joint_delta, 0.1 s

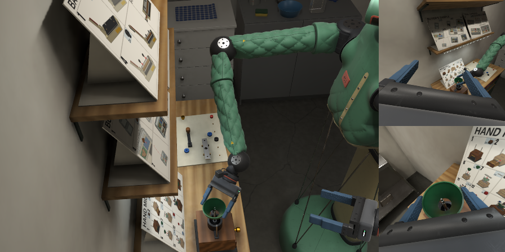R joints 90 7 -115 99 19 -41 -90, 751 308 231, 57 60 -56, 73 -69 0, 91. L joints 1 54 54 122 104 -75 144, 528 611 683, 82 -55 -16, -57 -74 -35, 110. Torso joints 895. Base. Camera 863 1073 1495, -4 -70 -72, -99 10 -5

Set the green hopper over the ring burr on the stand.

R468498496483466502506490 L500500501501500500500500 B500500500
